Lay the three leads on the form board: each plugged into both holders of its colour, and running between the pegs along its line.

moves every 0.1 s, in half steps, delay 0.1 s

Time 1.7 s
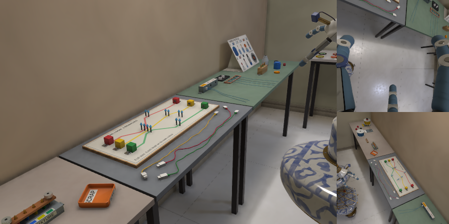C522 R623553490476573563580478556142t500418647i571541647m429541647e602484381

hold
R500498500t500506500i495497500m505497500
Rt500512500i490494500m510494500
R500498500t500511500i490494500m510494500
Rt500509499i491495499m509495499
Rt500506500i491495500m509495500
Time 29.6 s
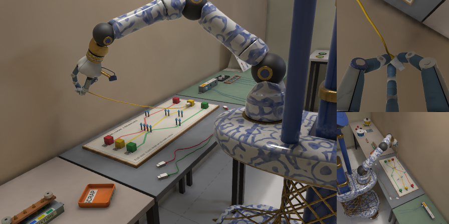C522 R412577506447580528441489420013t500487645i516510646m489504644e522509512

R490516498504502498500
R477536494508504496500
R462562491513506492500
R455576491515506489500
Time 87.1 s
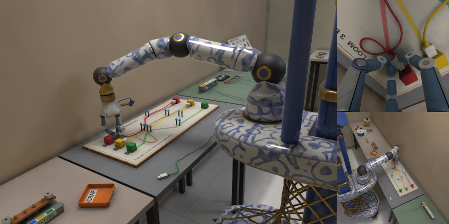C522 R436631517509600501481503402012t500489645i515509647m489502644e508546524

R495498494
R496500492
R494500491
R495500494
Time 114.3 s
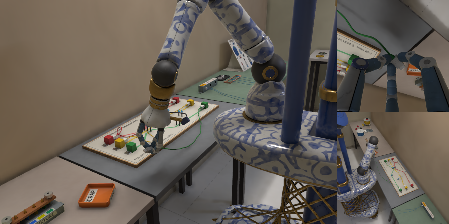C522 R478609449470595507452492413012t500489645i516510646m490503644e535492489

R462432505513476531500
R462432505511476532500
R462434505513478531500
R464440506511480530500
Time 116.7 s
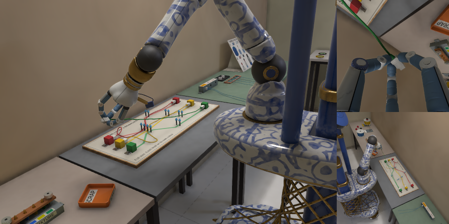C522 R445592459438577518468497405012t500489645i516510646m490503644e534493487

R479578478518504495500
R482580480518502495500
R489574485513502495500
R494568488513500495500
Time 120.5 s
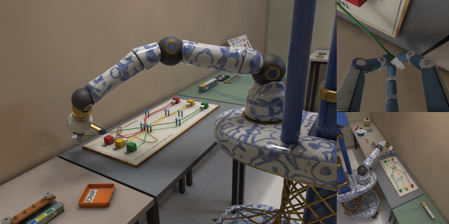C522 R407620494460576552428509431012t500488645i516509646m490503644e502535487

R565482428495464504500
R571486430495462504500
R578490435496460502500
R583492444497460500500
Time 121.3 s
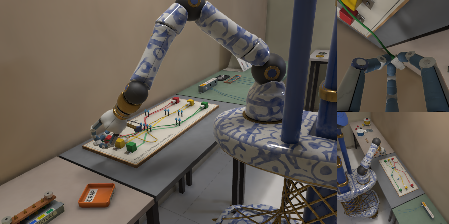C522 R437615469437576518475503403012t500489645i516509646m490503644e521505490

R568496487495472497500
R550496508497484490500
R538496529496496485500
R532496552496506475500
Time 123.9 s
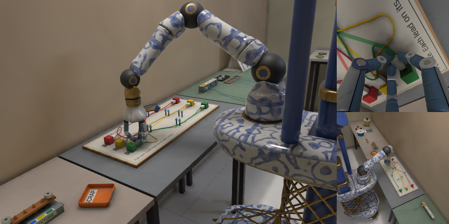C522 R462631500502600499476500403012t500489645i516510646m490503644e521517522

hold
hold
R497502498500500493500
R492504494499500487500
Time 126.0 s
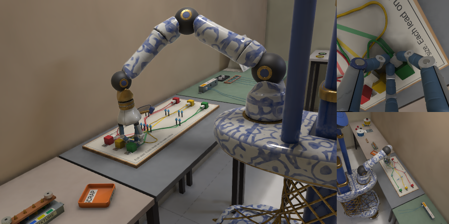C522 R459631495509600499476502403012t500485646i517505646m491499643e516522519

R496498492
R501498498
R503498502
R505498506
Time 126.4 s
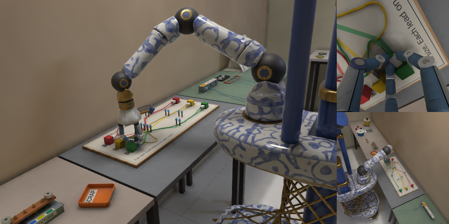C522 R459631495509600499476501403012t500486646i517506646m491499643e516521520

R507498507i481491489m514498492
R507498507
Rt500505498i488490493m509500496
Rt500505497i487488491m511499494
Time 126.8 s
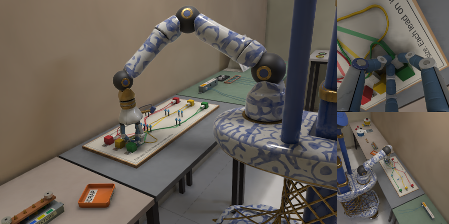C522 R460631496508600499476501403010t500490644i515510646m490500643e517521521

Rt500506497i484485489m514498493
Rt500508496i482484487m515497491
Rt500506497i486488491m511497493
Rt500502499i495496498m504499498
R500498503t500499500i501500500m499500500
R499498502t500498500i501500500m499501500
Rt500497500i501500499m498501500
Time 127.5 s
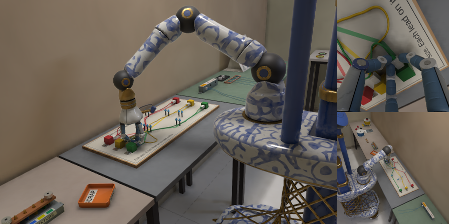C522 R460631497508600499476501403012t500489644i517512647m489500643e517521521

Rt500497500i501500499m498502500
Rt500494501i504501500m495504501
Rt500493501i505501500m494507502
Rt500493501i503500500m494507502
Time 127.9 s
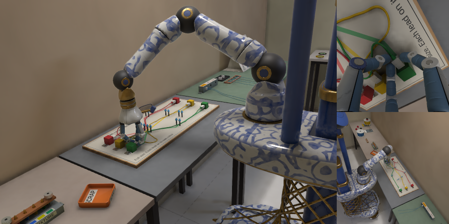C522 R460631497508600499476501403020t500484645i520513647m486503644e517521521

R500498500t500496501i500499500m496506502
R500482500t500497501i498499500
R501464498t500495501i501501500m495504501
R503444495499500504500t500491500i506503500m491507501
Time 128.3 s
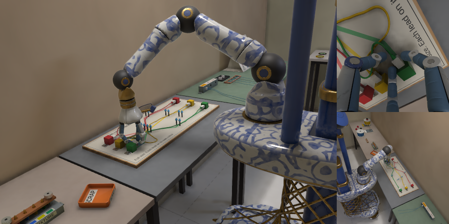C522 R460629497508600499476501403029t500478646i521512646m481510646e518519520

R503434492499500509500i506503500m491507501
R505440486500500514500t500496500m495504500e540454499
R505454479499500522500m499500500
R508462471499500529500
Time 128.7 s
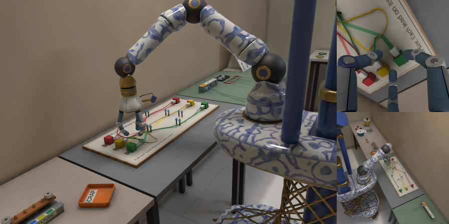C522 R461617494500600499476499403046t500470646i526515647m473516647e526509520

R509464467499500533500
R510464465499500533500m501500500
R511466466499500533500
R510468468499500533500
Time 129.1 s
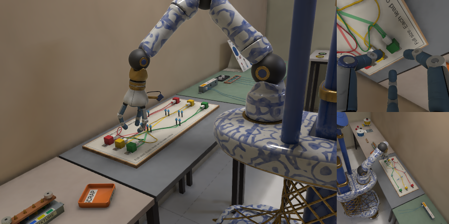C522 R462609488477597498477493403045t500470646i527515647m473515647e537497513

R509470470499500529500
R508478479499500522500
R505486486498498513500
R502492494498498506500
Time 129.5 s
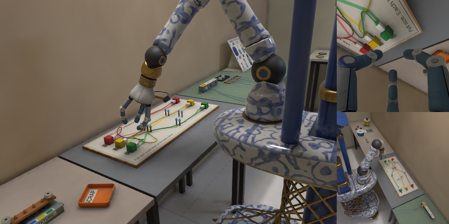C522 R463604482459591498479488403045t500470646i527515647m474515647e544490504

hold
R500500500
hold
hold
hold
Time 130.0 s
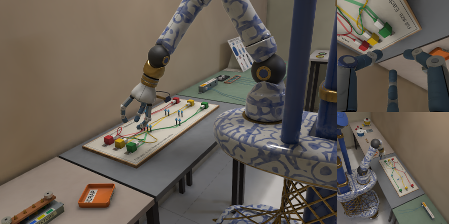C522 R463603482458591497480487403045t500470646i527515647m474515647e545489504

hold
R500502500
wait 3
R491506513501500496500t500505500i496498500m504497500
R476512527501500491500
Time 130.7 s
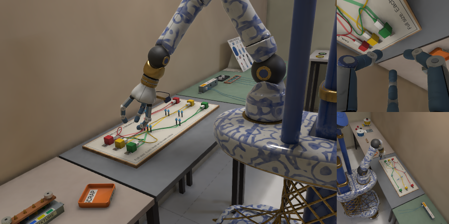C522 R463604482458591497480487403045t500470646i526515647m474515646e544490505

R458520546501498484500t500505500i496498500m504498500
R447528558502498477500t500505500i496498500m504498500
R436534570502498472500i496498500m504498500
R429536577503496471500t500501499i497498499m503498499
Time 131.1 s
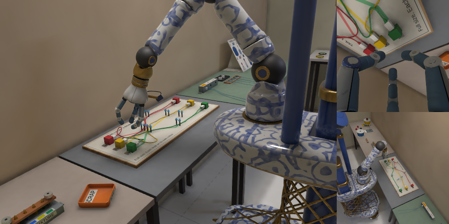C522 R454609492471596497479491403032t500477646i521513647m479512647e533502518

R428538582505496469500t500505498i493496497m507496497
R430540578503496471500t500501500i499499500m501499500
R440546565503498475500t500504499i495497498m505497498
R454550551503498482500t500506498i492495497m508495497
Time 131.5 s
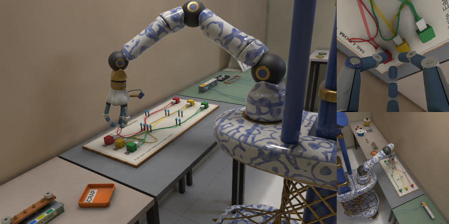C522 R440617508493600498481497402024t500480645i517510645m483510645e517524524

R470546533504498491500t500498501i502501501m498501501
R483536517503500495500
R493518507
hold
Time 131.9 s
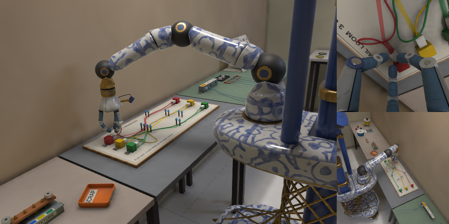C522 R435626514501600499481499402024t500480646i517510646m483510646e511535522

R500500500
hold
hold
hold
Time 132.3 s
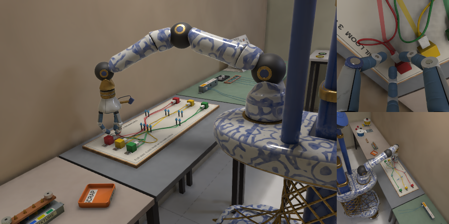C522 R435626514500600500481500402027t500479646i519511646m482510646e511535522

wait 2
R500512497
R498524496
R498530496
R500530497m497504502
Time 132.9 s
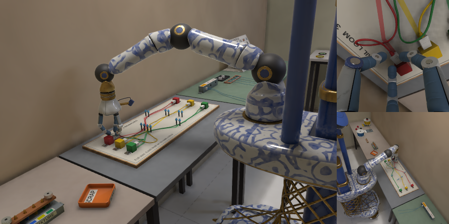C522 R434630514500600500481500402024t500479646i519511646m484506644e510537522

R501518496m497506503
Rm498507502
Rm499507502
R500502497m500507502
Rt500504500i497498500m505502500
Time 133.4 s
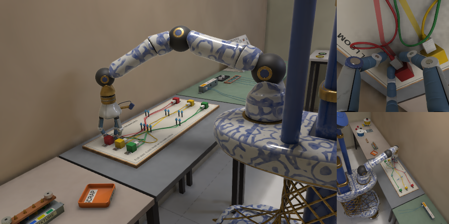C522 R434632514500600500481500402027t500479646i519511646m480508646e510538522

Rm506500500
Rt500505500i496498500m506500500
Rt500505500i500501500m506500500
Rt500505500i501501500m507500499
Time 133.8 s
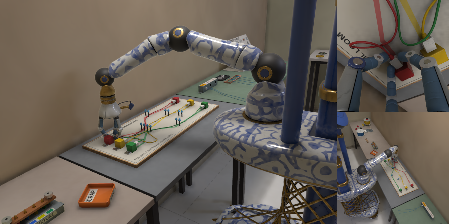C522 R434632514500600500481500402021t500483647i517509647m482506647e509538522

Rt500499500m508500499
Rm508500499
Rm508500499
Rm509499499
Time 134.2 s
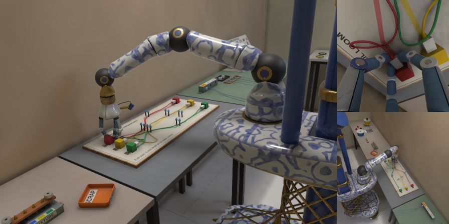C522 R434632514500600500481500402020t500483647i518510647m485504648e509538522

Rm509499499
Rm509499499
Rt500501500i499500500m507501498
Rt500508496i490494495m515496492
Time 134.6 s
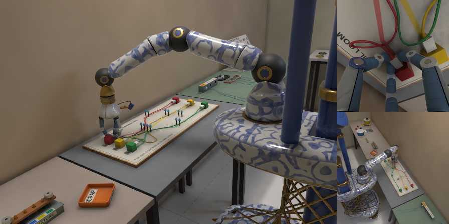C522 R434632514500600500481500402018t500483647i518510647m488502649e509538522

Rt500516492i480489489m524491484
Rt500518490i475486484m529488479
Rm526491481
Rm525494483
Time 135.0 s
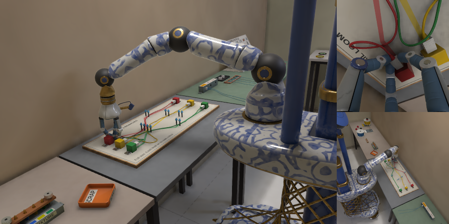C522 R434632514500600500481500402010t500489644i515509646m492498645e509538522

Ri477486485
hold
Ri477485484m525495484
hold
R499498494
R497498490
R493498485
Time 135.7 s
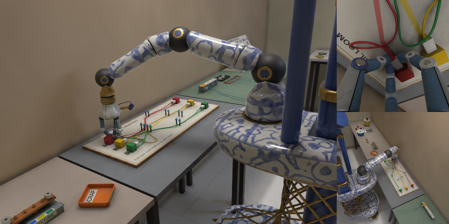C522 R434632514500600500481500402010t500488644i516509645m492498645e509538521

R490498483i477485484m525497484
R489498480
R489496478i476487484m524498485
R487496474499498502500
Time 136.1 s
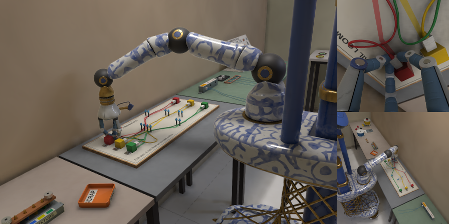C522 R433632513501600501481501402011t500486645i517506645m493496645e508539520

R483496471i475490485m524494483
R483496471
hold
R494496481
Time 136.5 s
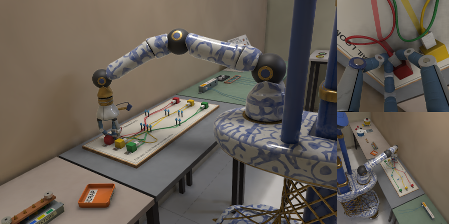C522 R432632512501600501481501402015t500484646i521501645m495492643e507540519

R500496490
R507496497
R511496505
R513496509e511494520
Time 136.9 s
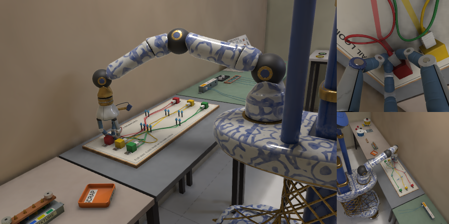C522 R433632512500600500482500402013t500485646i519504646m495494643e508539520

R513498509
Ri474489484
R508498503i476486484
Rt500515491i477483484
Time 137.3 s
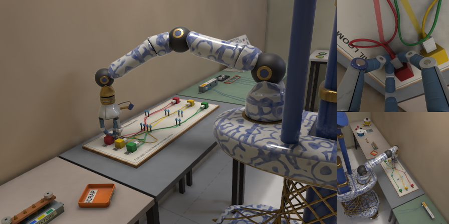C522 R434632514500600500482500402010t500488645i516509646m493496644e510538523

Rt500516491i478483485
Ri479483485
R504498501t500508496i489491494m513497493
R503498500t500499500i499500500m500499500
Rt500499500i501500500m499500500
Rt500499500i501500500m500501500
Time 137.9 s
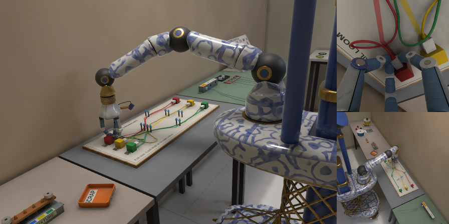C522 R434632514500600500482500402013t500486645i517511646m491497645e510538523

R500500500t500498499i502500499m500501499
Ri502501499m499502499
Rt500494500i506503500m492509500
Rt500494501m487513501
R501498498t500495502i502501501m488512502
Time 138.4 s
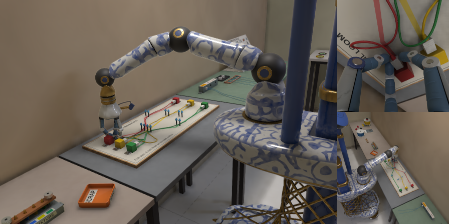C522 R434632514500600500482500402022t500482645i521512646m486502644e510538523

Ri499499501m491511502
R500498497i497498501m495509502
Rt500499500i497498500m498509501
Rm501507501
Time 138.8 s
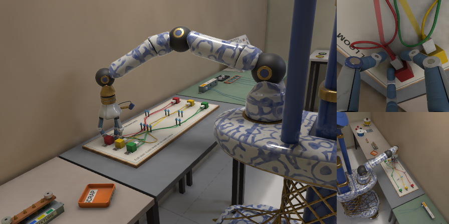C522 R434632514500600500482500402034t500478647i521512647m475512647e510538522

Rm504505500
R501496498m505503500
R501482498m506502500
R501464498t500496500i504502500m503504499
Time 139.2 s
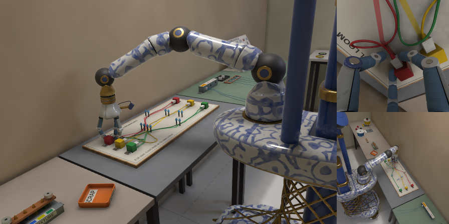C522 R434631514500600500482500402034t500477646i519511647m474515648e510537522

R503444495500500503500t500492500i507504500m501505499
R508432489500500507500m501505498
R519438477500500514500m500501499
R530454465501500523500m498497500
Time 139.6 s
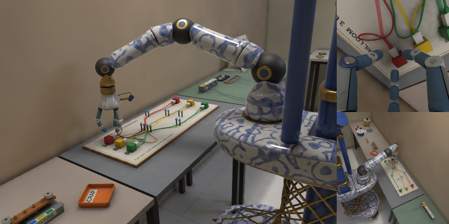C522 R436619511494600500482499402045t500470646i526515647m475519646e515527523

R540462450501500530500
R545462443501500533500m499497500
R547462440500498534500
R547464440499498533500
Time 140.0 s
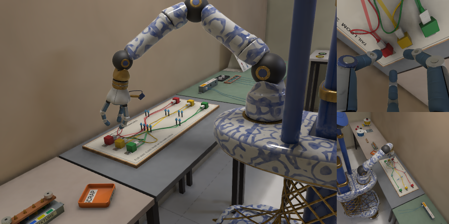C522 R444610500471596502482496402046t500469646i526515647m473516646e528507519

R546466444498500530500
R540470450500500527500
R529478462501500520500
R518486474500500514500
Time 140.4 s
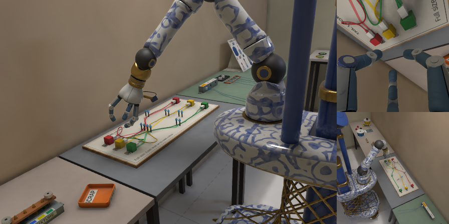C522 R451604490453588502484493402046t500469646i526515647m473515646e539493505

R508494489
hold
R500500500
hold
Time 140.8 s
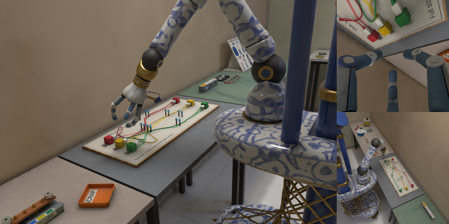C522 R452603488450587502484492402046t500469646i526515647m473515646e540491501

hold
hold
hold
hold
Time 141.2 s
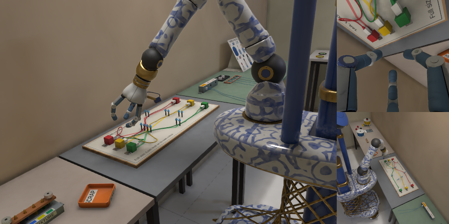C522 R452603488450587502484492402046t500469646i526515647m473515646e540491502

hold
hold
hold
hold
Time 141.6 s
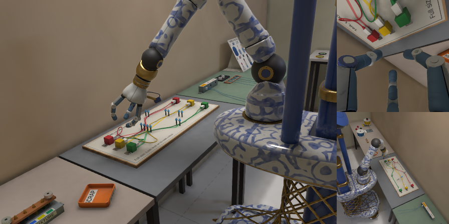C522 R452603488450587502484492402046t500469646i526515647m473515646e540491502

done
